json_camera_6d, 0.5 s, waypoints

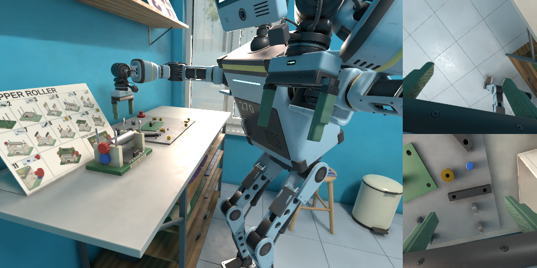R -384 -98 1060, -5 95 32, -29 29 -91, 108. L 153 -14 386, -18 97 16, -42 -23 88, 110. Base. Camera 370, 4 -95 -32
{"right": {"position": [-0.384, -0.098, 1.060], "rotation": [0.957, 0.132, -0.258, -0.286, 0.290, -0.913], "gripper": 0.108}, "left": {"position": [0.153, -0.014, 0.386], "rotation": [-0.891, -0.094, -0.444, -0.415, -0.227, 0.881], "gripper": 0.110}, "base": [0.000, 0.000, 0.000]}

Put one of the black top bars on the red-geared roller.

{"right": {"position": [-0.387, -0.019, 1.087], "rotation": [0.954, 0.136, -0.269, -0.298, 0.290, -0.910], "gripper": 0.108}, "left": {"position": [0.153, -0.015, 0.386], "rotation": [-0.891, -0.094, -0.444, -0.415, -0.227, 0.881], "gripper": 0.110}, "base": [0.000, 0.000, 0.000]}
